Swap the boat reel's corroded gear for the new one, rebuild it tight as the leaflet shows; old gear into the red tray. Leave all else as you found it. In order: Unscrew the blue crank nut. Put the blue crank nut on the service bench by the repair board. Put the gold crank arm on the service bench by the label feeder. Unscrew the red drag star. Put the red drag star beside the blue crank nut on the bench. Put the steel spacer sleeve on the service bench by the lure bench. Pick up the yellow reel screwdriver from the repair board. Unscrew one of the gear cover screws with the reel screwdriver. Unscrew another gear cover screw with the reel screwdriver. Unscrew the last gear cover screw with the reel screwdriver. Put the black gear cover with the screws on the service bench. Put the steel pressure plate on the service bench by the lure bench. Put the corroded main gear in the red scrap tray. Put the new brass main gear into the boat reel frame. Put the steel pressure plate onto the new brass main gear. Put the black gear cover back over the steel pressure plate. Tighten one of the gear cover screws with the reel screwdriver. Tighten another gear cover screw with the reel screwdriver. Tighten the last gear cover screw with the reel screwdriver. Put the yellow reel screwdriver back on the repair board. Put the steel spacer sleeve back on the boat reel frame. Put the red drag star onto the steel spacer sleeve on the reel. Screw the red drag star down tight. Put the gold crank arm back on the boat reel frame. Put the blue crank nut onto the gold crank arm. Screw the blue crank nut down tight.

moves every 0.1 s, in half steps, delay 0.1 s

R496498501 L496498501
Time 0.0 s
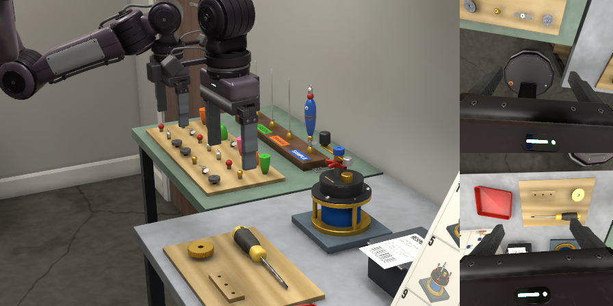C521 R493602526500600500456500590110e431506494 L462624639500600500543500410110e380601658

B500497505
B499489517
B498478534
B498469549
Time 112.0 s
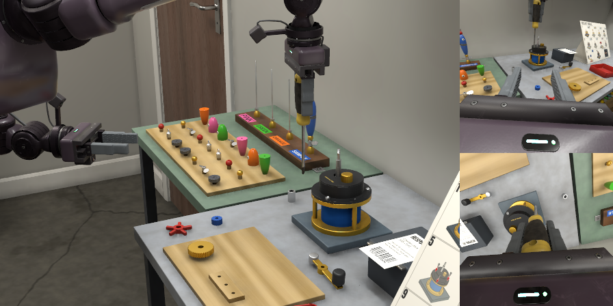C521 R530609597499600500483500599033e501527529 L444627611598499479479500402049e302607624

R549504501
R535506497
R521504498
R509502498
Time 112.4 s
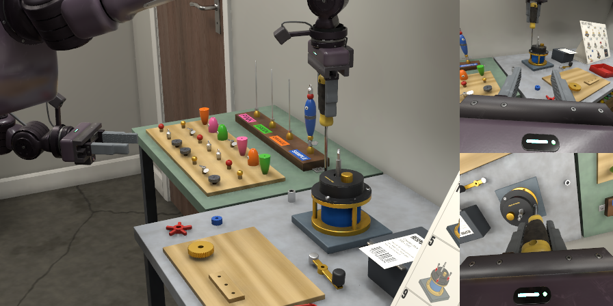C521 R540610597500600500483500598033e502527535 L444627611598499479479500402049e302607624

hold
hold
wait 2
R496496501
R494498501
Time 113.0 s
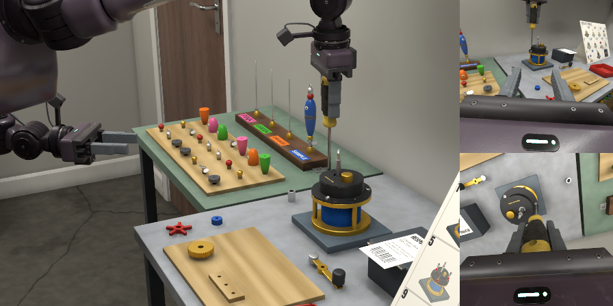C521 R541610597500600500482500598033e502528536 L444627611598499479479500402049e302607624

R494500501
R496502499
R498504500
R498506500
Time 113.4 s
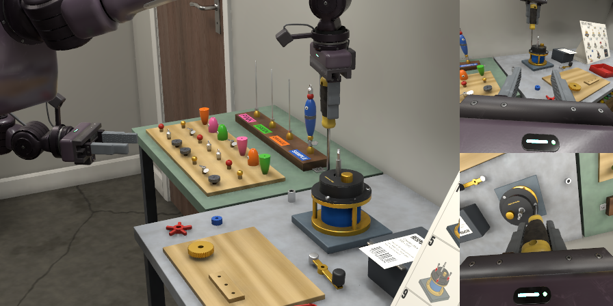C521 R540611597500600500482500598033e502528536 L444627611598499479479500402049e302607624

R496508499
R496506499500492500500e500496508
R496504501500452500500e498490508
R494504501500410500500
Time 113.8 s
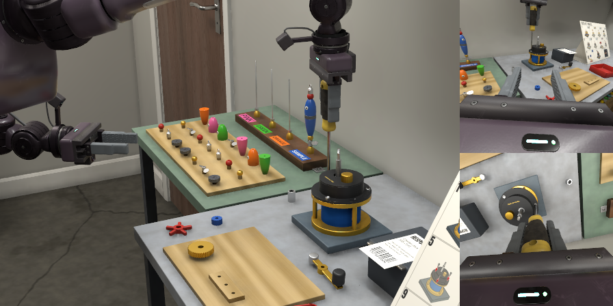C521 R540613597500600500468500595033e502527536 L443627611598499479479500402049e302607624

R494504501500392500500
R494504499500388500500e497486507
R494504499500388500500
R494504499500388500500
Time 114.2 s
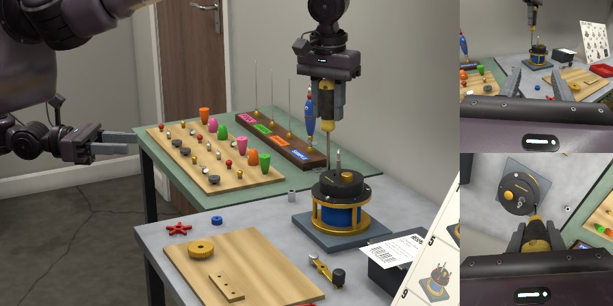C521 R540613597500600500413500549033e501525537 L443627611598499479479500402049e302607624

R496504497500386500500
R496504497500386502500
R496504497500388500500e500502498
R496504497500388500500
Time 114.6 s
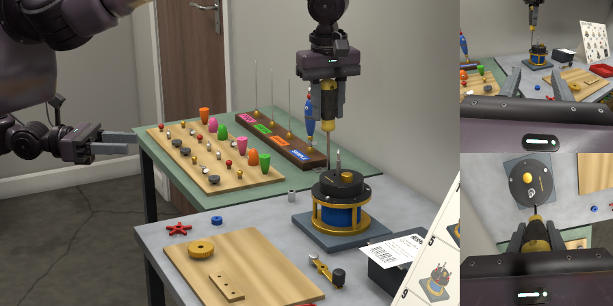C521 R539613597500600499406500467033e501523537 L443627611598499479479500402049e302607624

R497504495502388500500
R497504495502388500500e503508496
R498504498500386500500
R498504498500386500500e502506500
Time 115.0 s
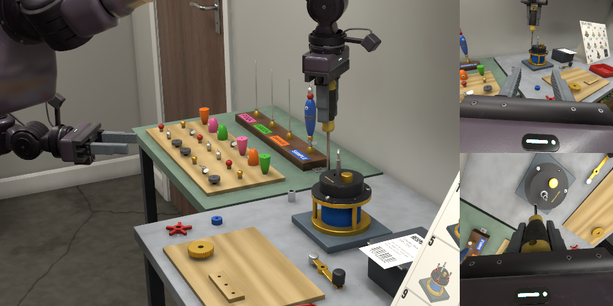C521 R539612596500600500472500404033e501523536 L443627611598499479479500402049e302607624

R498504498502388500500
R500504498502388500500e502504500
R500504498500386502500e504508503
R500504500500388500500
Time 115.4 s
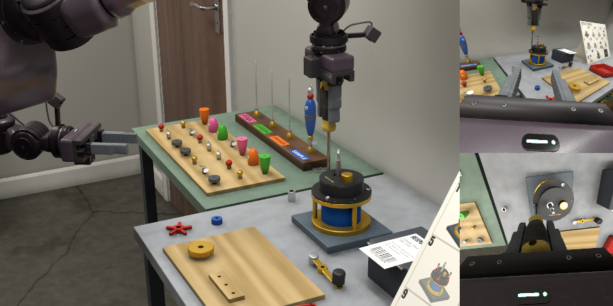C521 R540612596500600500554500416033e501523536 L443627611598499479479500402049e302607624

R500504500502388500500e502504502
R500504500502386500500
R498504500500386500500e501502504
R498504502500388500500
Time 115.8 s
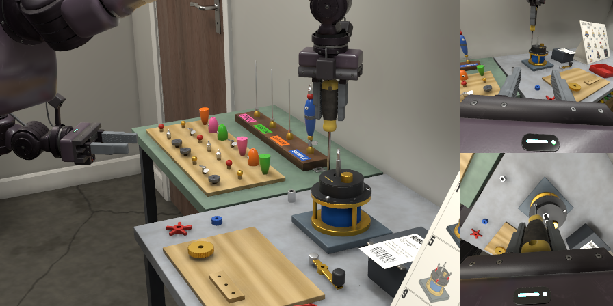C521 R540612596500600500599500485033e501523537 L443627611598499479479500402049e302607624

R498504502500388500500e501502504
R498504502500386500500e503508505
R498504502502386502500
R498504502502396502500
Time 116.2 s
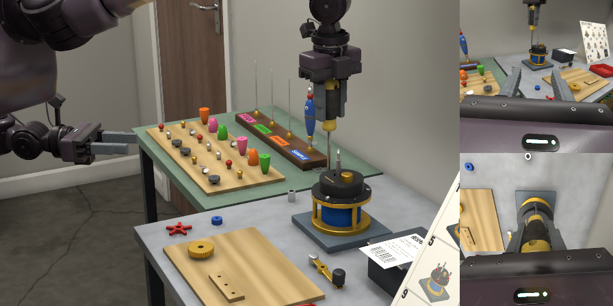C521 R541612596500600500576500565033e501523537 L443627611598499479479500402049e302607624

R496504501500436500500
R496504501500476500500
hold
hold
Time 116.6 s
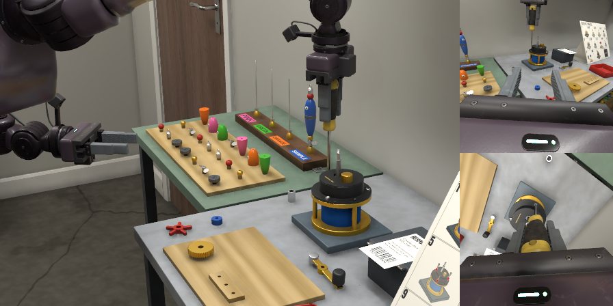C521 R541612597500600500555500584033e500522538 L443627611598499479479500402049e302607624

R496494499
R496488499502508500500
R496486497500548500500
R494490497500592500500
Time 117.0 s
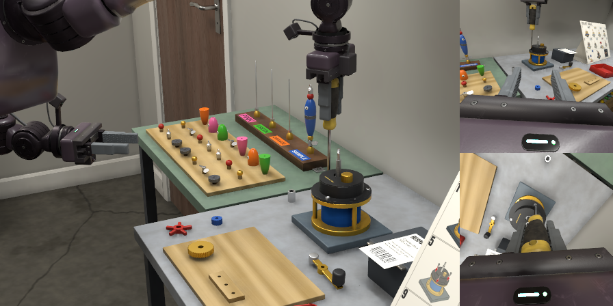C521 R541611597500600500567500574033e500522537 L444627611598499479479500402049e302607624

R494496497500610500500
R496498497500614500500
R496498497500614500500e502508498
R496498497500614500500
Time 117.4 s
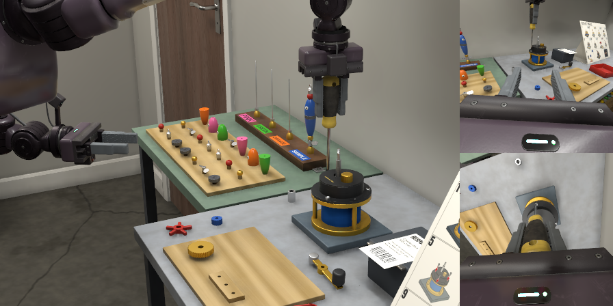C521 R540611596499600500600501498033e501525535 L444627611598499479479500402049e302607624

R494496499500614498500
R494498499500616498500
R494498499500616500500
R494498499500614500500e503508505
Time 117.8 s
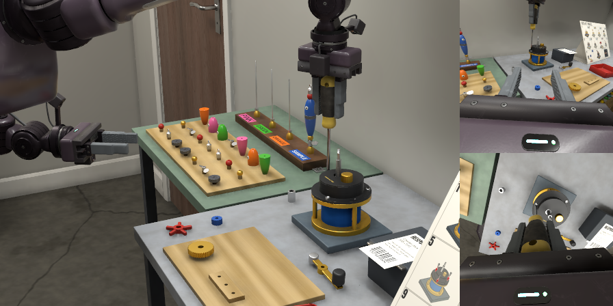C521 R540611596500600500563500422033e502529534 L444627611598499479479500402049e302607624

R493498503500614500500e500496508
R493496503500614500500
R495496503500614500500e501500506
R496498501500614500500e500496508
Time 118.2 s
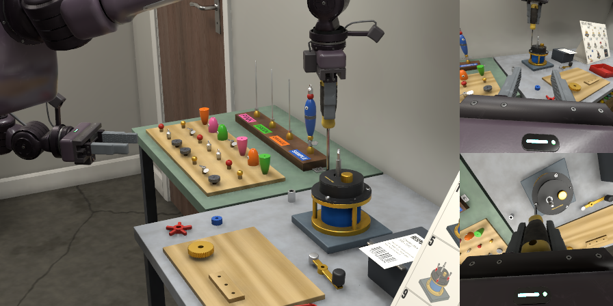C521 R539611596500600500492500400033e502529534 L444627611598499479479500402049e302607624

R496498501500616500500e500496508
R496498501500616500500
R497496504500614500500e500498508
R498498502500614500500e500492510
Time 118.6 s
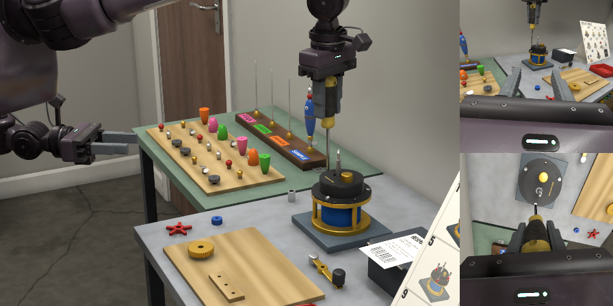C521 R539611597500600500413500451033e502528535 L444627611598499479479500402049e302607624

R500496502500614500500
R500498502500614500500e500500508
R498500500500614500500e500498508
R498502500500608500500
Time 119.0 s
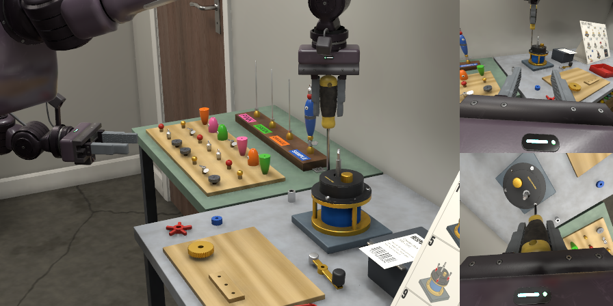C521 R540611597500600500406500535033e502528535 L444627611598499479479500402049e302607624

R498506500500566500500
R498508500500516500500
R496504501500456500500
R494502501500408500500e497488506
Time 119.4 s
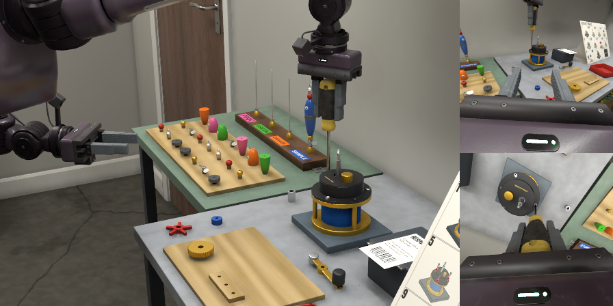C521 R540612597500600500417500556033e502529535 L444627611598499479479500402049e302607624

R494504499500388500500
R494506499500382500500
R494506497500382500500
R496506497502382500500
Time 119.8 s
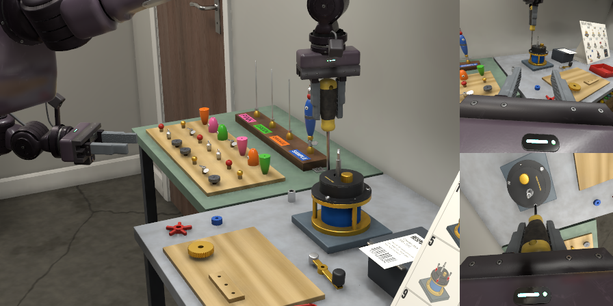C521 R539612597500600499406500466033e502527536 L443627611598499479479500402049e302607624

R496506497502384502500
R496506497500384500500e497486504
R496506497500382500500
R498506498502382500500
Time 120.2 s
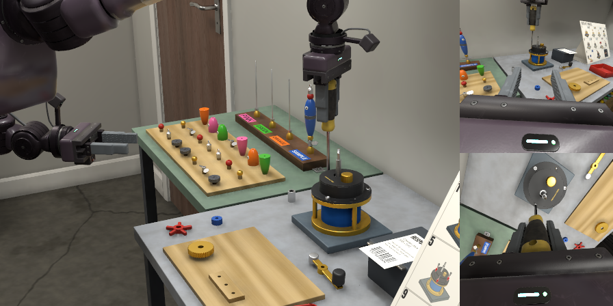C521 R539612596500600499455500411033e501525536 L443627611598499479479500402049e302607624

R498506498502384502500
R498506498502384502500
R498506498502382500500e502508498
R498506500502382500500
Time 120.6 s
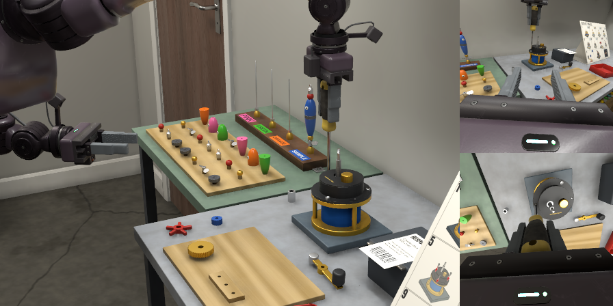C521 R540612596500600499549499413033e501523536 L444627611598499479479500402049e302607624

R500506500502384500500e502506500
R500506500502382500500
R500506500502382500500e502502502
R498506502500384500500
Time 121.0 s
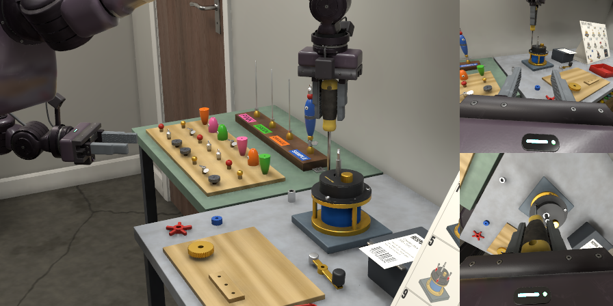C521 R540612596500600500598500482033e501523537 L443627611598499479479500402049e302607624

R498504502500384500500e504508503
R498504502500382502500
R498504502502384502500
R496504501502392500500
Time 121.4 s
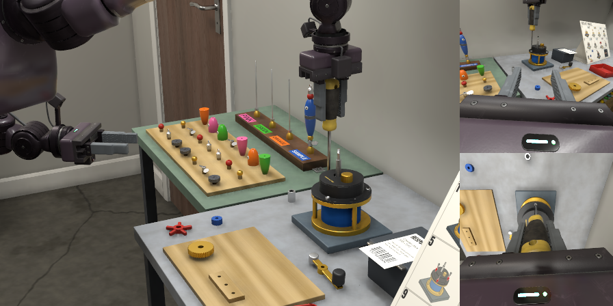C521 R541612596500600499584500555033e501523538 L444627611598499479479500402049e302607624

R496504501502430500500
hold
hold
hold
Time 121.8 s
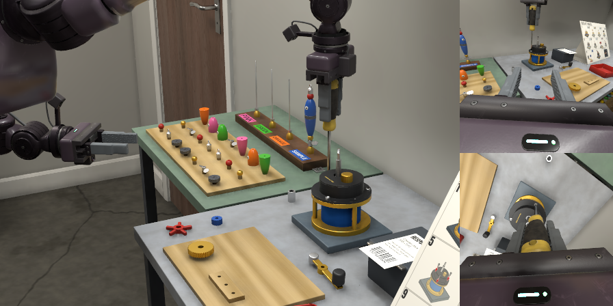C521 R541612597500600500555500584033e500521538 L444627611598499479479500402049e302607624

R496498499
R496490499500506500500
R496490497500546500500
R496492497500592500500
R494496497500612500500
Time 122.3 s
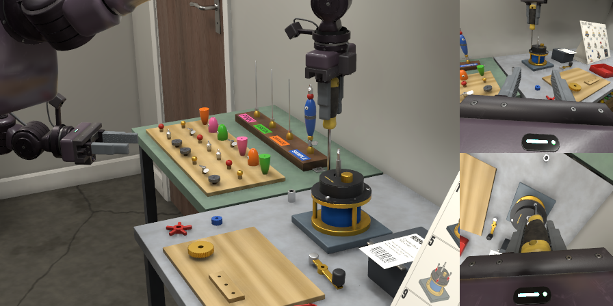C521 R541611596500600500574500568033e501522537 L444627611598499479479500402049e302607624

R496496497500614498500e503512496
R496498497500614498500
R494498499500614500500
R494498499500614500500
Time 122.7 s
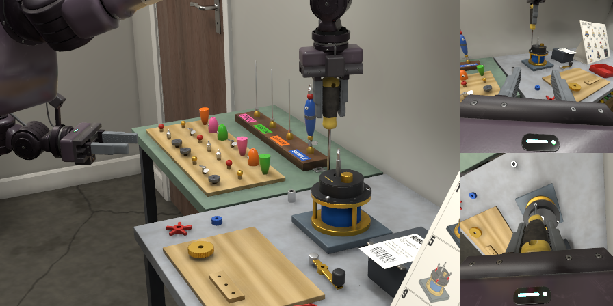C521 R541611596500600500600500498033e501525535 L444627611598499479479500402049e302607624

R494498499500614500500e504512501
R494498499500616500500
R494496499500616500500
R494498501500614500500e502508500
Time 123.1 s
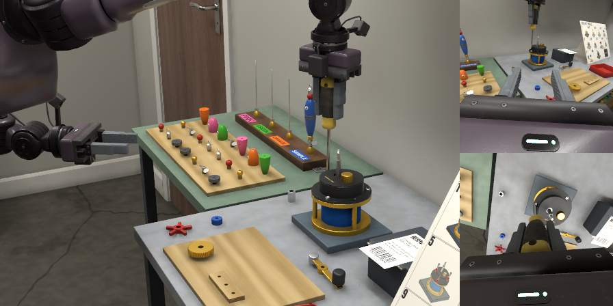C521 R540611596500600500563500422033e502528534 L444627611598499479479500402049e302607624

R495498503500614498500e501498506
R495498503498614500500e498492508
R495496503500614500500
R495496503500616500500e501502504
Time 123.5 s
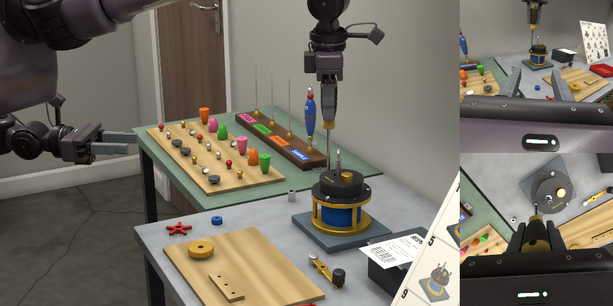C521 R539611596500600500471500404033e502529534 L444627611598499479479500402049e302607624

R496498499500616500500e500496508
R498498502500614500500
R497498504500614500500e501502506
R498498502500614500500e500496508
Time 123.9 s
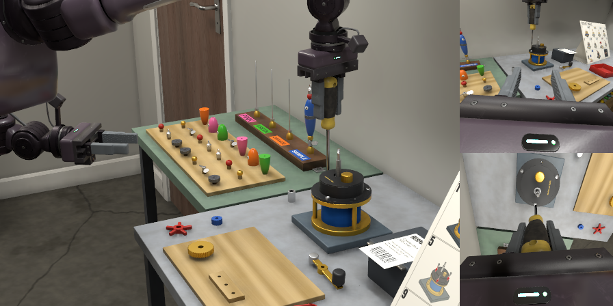C521 R539611597500600500413500451033e502529535 L444627611598499479479500402049e302607624

R498496502500614500500
R500496502500614500500e501500506
R500500500500608500500e498492508
R498502500500568500500
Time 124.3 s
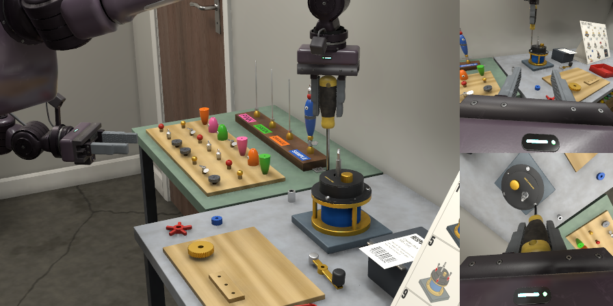C521 R540611597500600500411500545033e502528536 L444627611598499479479500402049e302607624

R496506499500516500500
R496506499500454500500
R494504499500408500500
R494504499500388500500e497488504
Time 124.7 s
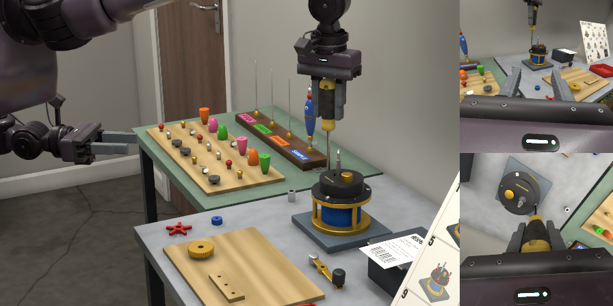C521 R540612597500600500408500540033e502528536 L443627611598499479479500402049e302607624

R494506499500384500500
R494506499500384500500
R496506497500384502500
R496506497502382502500
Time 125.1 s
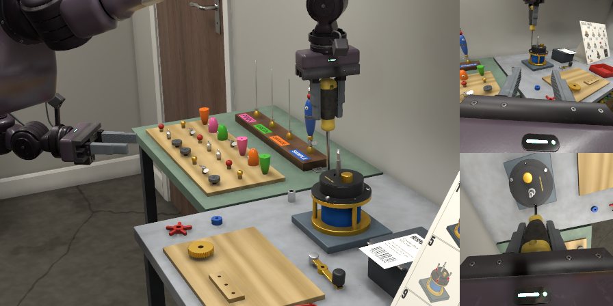C521 R539612597501600499410500457033e501525536 L443627611598499479479500402049e302607624

R497506495502382502500
R496506497502384500500
R496506497500384500500
R498506498500382500500
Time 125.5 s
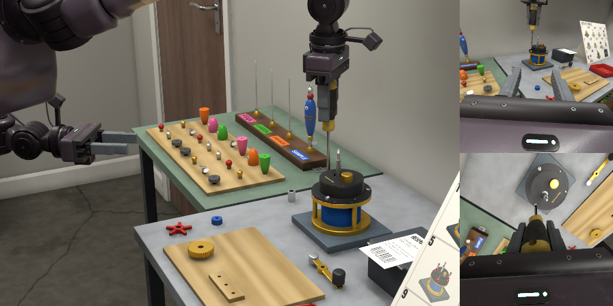C521 R539612596500600500475500403033e501523536 L443627611598499479479500402049e302607624

R498506498500384502500e502506500
R498506498502384502500
R498506498502382502500
R498506498502384500500e502504502
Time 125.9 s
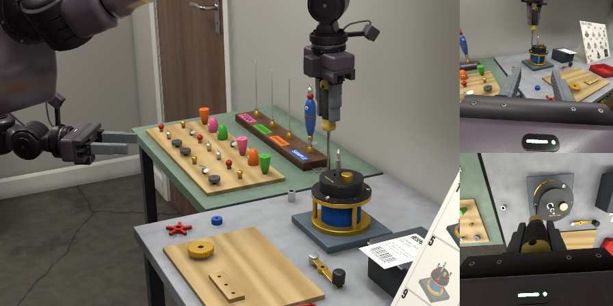C521 R540612596500600499549499413033e501523536 L443627611598499479479500402049e302607624

R498506500500384500500
R500506500500384502500
R500506502500384502500e503508505
R498506502500384502500
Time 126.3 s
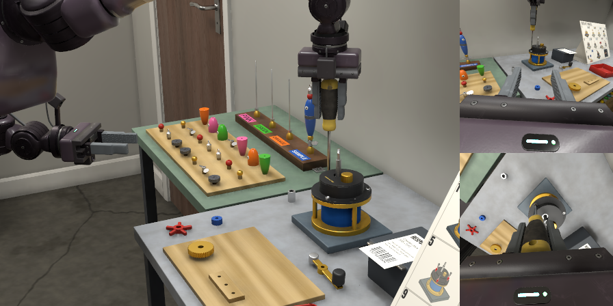C521 R540612596500600500598500482033e500522537 L443627611598499479479500402049e302607624

R498506500502382500500
R498506500502384500500e502504500
R498506502500392500500
R498506502500432502500
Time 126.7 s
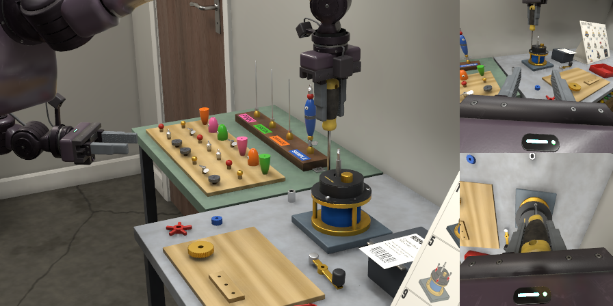C521 R541612596500600500577500564033e500522537 L443627611598499479479500402049e302607624

R498506500500474502500
hold
hold
R496496497502500500500
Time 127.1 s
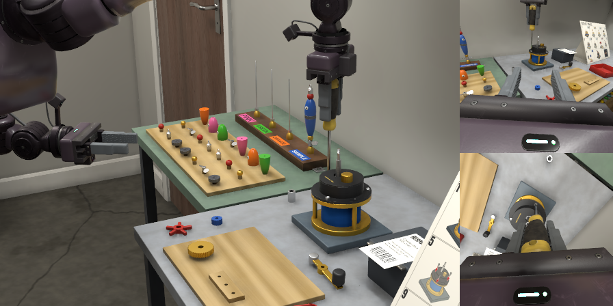C521 R541612597500600499554501584033e500522538 L443627611598499479479500402049e302607624

R496488497502508500500
R496486499500548500500
R494492499500590500500
R494496497500610500500
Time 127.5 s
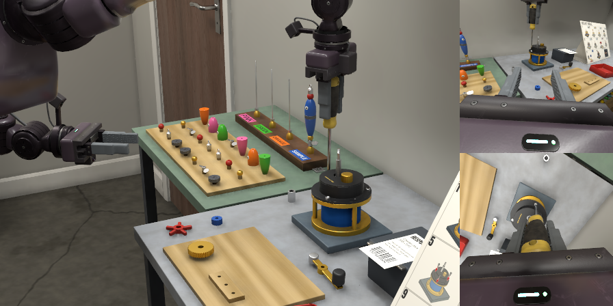C521 R541611596500600500567500574033e500522537 L444627611598499479479500402049e302607624

R497498495500616498500
R496498497500616498500
R494498499500614500500e504508503
R494498499500614500500
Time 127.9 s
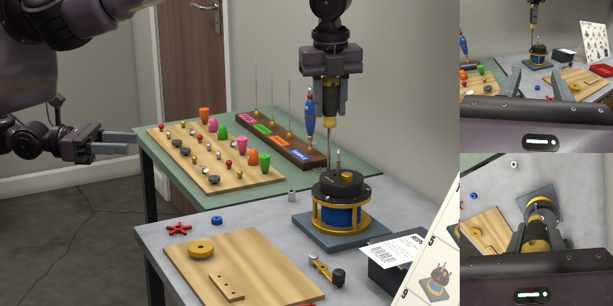C521 R540611596500600500599500487033e501526535 L444627611598499479479500402049e302607624

R494498501500614500500
R494498499500614500500
R496496499500614500500e502508502
R494498501500614500500e499494506
